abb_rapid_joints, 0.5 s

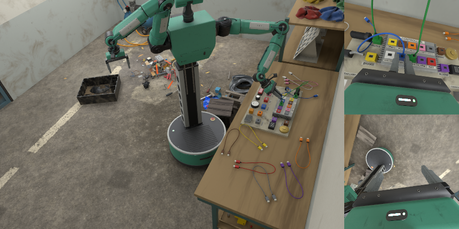R joints 153 -10 102 123 32 64 89, 262 -537 510, 0 0 -100, 0 -100 0, 110. L joints 70 71 -117 116 7 -76 126, 493 504 97, 55 55 -62, 71 -71 0, 15. Torso joints 774. Base. Camera 1817 -520 1471, -72 12 -68, 28 95 -12
T_ROB_R: MoveAbsJ [152.7,-10.3,102.5,123.5,32.4,64.2,88.6], vmax, fine, tool0;
T_ROB_R: g_MoveTo 110.0;
T_ROB_L: MoveAbsJ [70.1,71.4,-117.1,116.5,6.7,-76.3,126.1], vmax, fine, tool0;
T_ROB_L: g_MoveTo 14.9;
Set_torso [773.6];
Set_base [0.0,0.0,0.0];

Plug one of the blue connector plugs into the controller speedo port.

T_ROB_R: MoveAbsJ [152.6,-10.2,102.5,123.5,32.4,64.1,88.6], vmax, fine, tool0;
T_ROB_L: MoveAbsJ [71.1,71.1,-117.9,114.2,7.2,-74.2,125.9], vmax, fine, tool0;
T_ROB_L: g_MoveTo 0.0;
Set_base [0.1,0.1,0.0];
